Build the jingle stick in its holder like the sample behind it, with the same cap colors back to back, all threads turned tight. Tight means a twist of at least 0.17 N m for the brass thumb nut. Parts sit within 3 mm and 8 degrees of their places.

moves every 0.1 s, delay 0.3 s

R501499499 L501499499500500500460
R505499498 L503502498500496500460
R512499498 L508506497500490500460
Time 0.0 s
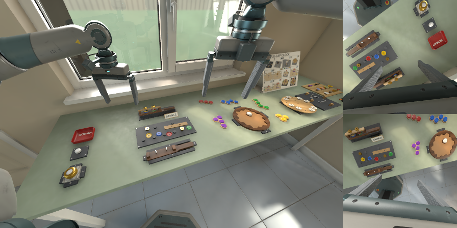C543 R547560336500600500600500491128e622505298 L442585359500600500400500510128e371531315

R525499496 L515514496500479500460
R538500495 L523521495500469500467
R548500494e532513477 L529528493500460500500
R554499494e535514472 L534532492500454500500
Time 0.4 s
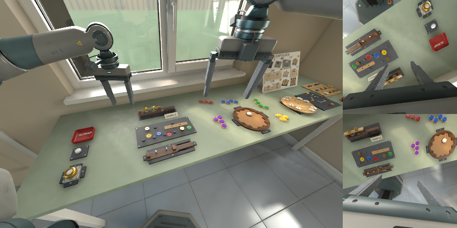C543 R549560335500600500600500491128e623506297 L444586359500600500400500502063e371531315

R556499494e533514471 L535534491500450500500
R553499494 L536535492501449500500
R544500495 L536535492501449500500e525505519
R533499496 L535536492500449500500e528507520
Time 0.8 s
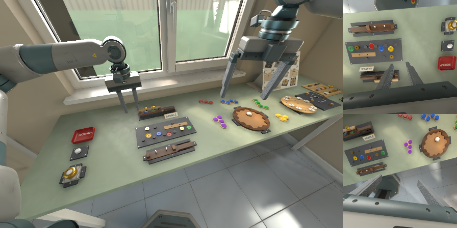C543 R565560334500600500600500491128e633510289 L454597357500600500410500456044e376533320

R520499497 L535535492500448499500e529506519
R510499498 L535535492500448499500e529510519
L534534492501450499500
L532532492501454500500
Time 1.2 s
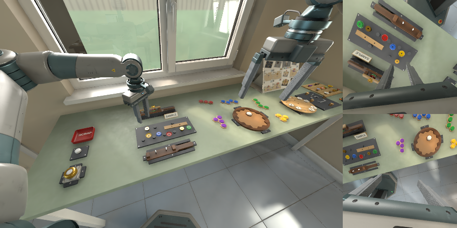C543 R580560333499600500600501491128e642515281 L466609354499600500453499412044e385534327

L526526493501462500500
L520519495500471499500
L511511497500481499500
L505505498
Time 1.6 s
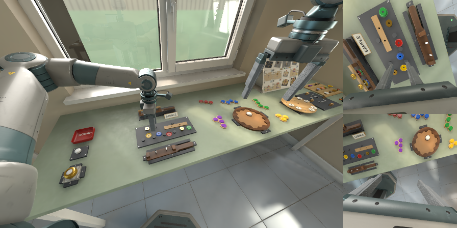C543 R582560332500600500600500491128e644516279 L478621352499600500509500400044e395538333

hold
hold
hold
hold
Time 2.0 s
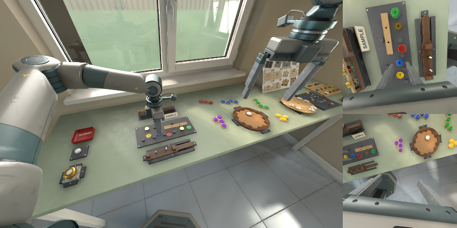C543 R582560332500600500600500491128e644515279 L482625351500600500531500405044e400541336

hold
R498498498 L499499499
L499498498
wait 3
L499501499
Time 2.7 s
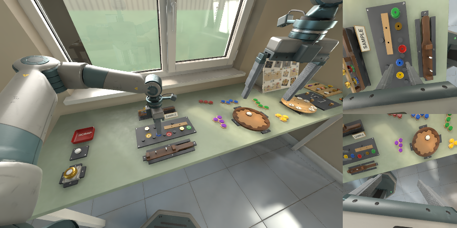C543 R581560332500600500600500491128e643515279 L482625351500600500531500405044e400541336

L499507500
L499514500
L499520500
L499523500
L499520499
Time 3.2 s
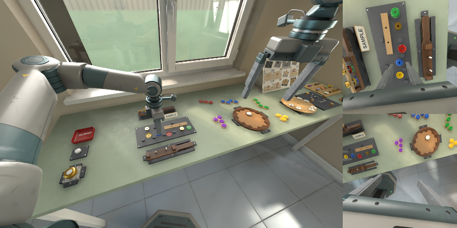C543 R581560332500600500600500491128e643515279 L482626351500600500531500405044e400541336

L500515499e503507502
L500508499
hold
hold
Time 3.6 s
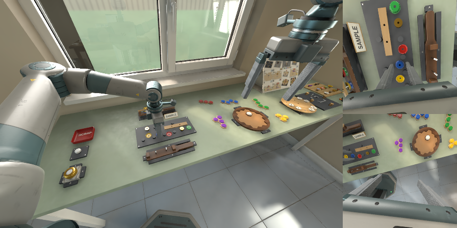C543 R581560332500600500600500491128e643515279 L482633351500600500531500405044e400546336

hold
L499501499500500500485
hold
hold
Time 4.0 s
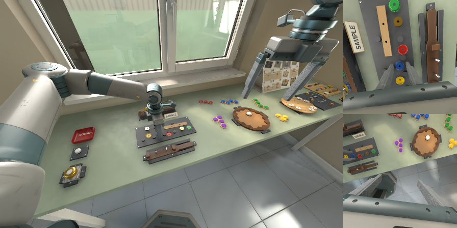C543 R581559332500600500600500491128e643515279 L482635351500600500531500405044e401546337

hold
L499500499500500500496
L499493499
L499484499
L500472499
L500466496
L499468483
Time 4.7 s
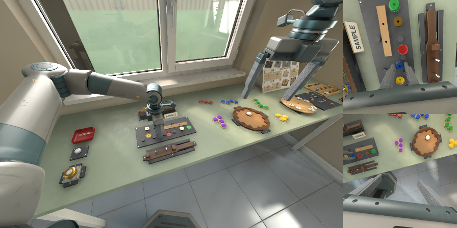C543 R581560332500600500600500491128e643515279 L482635351500600500531500405032e401546337

L498475467
L498486452e497487496
L498495444
L498499443
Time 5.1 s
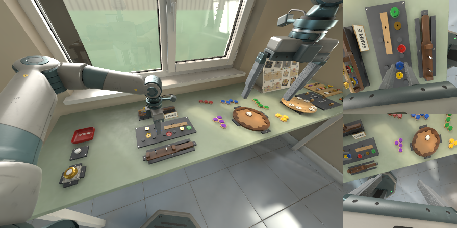C543 R581559332500600500600500491128e643515279 L482625349500600500531500405032e399540335

L498502447
L499503458
L499505470
L499504484
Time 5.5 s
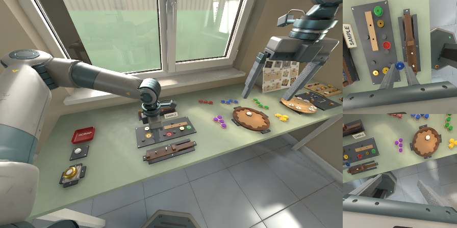C543 R581559332500600500600500491128e643515279 L481621332500600501531501405032e398536334

hold
hold
hold
L499503499
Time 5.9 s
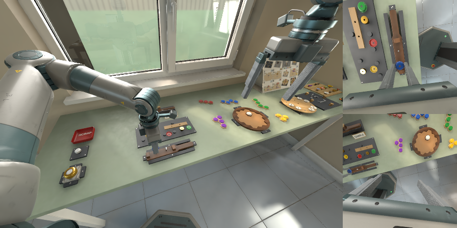C543 R581559332500600500600500491128e643515279 L481623320500600500530500405032e400537335

L498506499
L498509498
L499511499e502506502
L499515499e503507502
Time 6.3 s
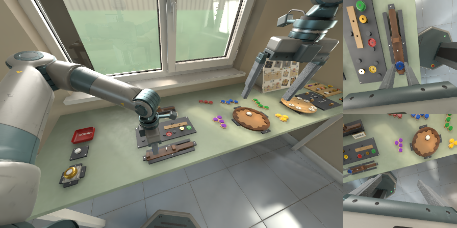C543 R581559332500600500600500491128e643515279 L481624320500600500531500405032e400537335

L500518499e503511503
L499519499
L499517499501500500500
L499511499
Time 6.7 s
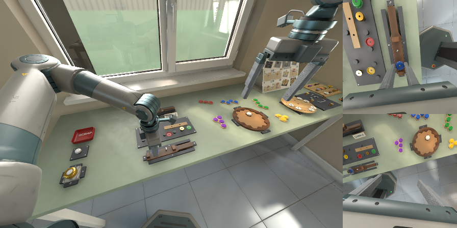C543 R581560332500600500600500491128e643515279 L481628320500600500531500405032e400540336

hold
hold
hold
L500500500500500500510
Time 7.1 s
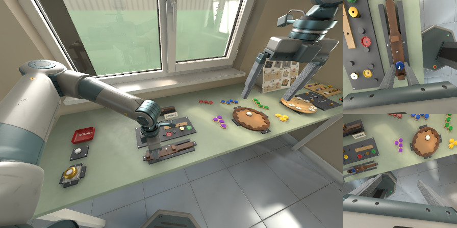C543 R581560332500600500600500491128e643515279 L481634320500600500531500405032e401544336

L500500500500500500508
hold
L499499499
L499495499
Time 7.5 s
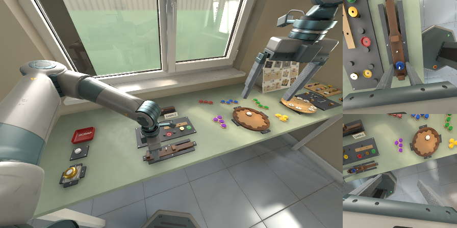C543 R581560332500600500600500491128e643515279 L481634320500600500531500405042e401544337

L499487499
L499478499
L500469499
L496468507
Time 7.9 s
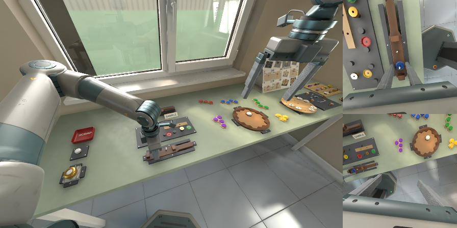C543 R581560332500600500600500491128e643515279 L481633320500600500531500405040e401544336

L490474521
L483486535e477493488
L478497545e475501488
L476504549e478508490
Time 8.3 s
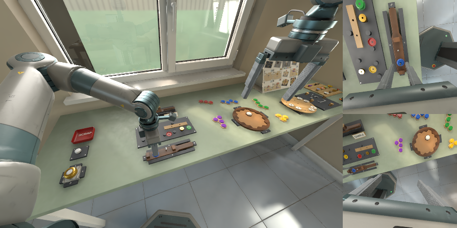C543 R581560332500600500600500491128e643515279 L480624321500600501530501405040e399538335

L476507548e482510492
L479507541
L484506532
L490503520
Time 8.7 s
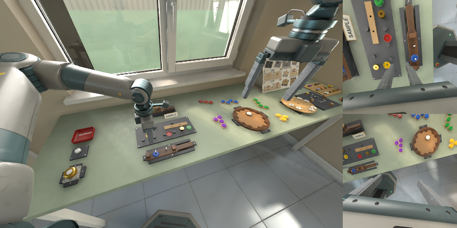C543 R581559332500600500600500491128e644515279 L473622337500600500531500405040e391537331

L495501510
hold
hold
hold
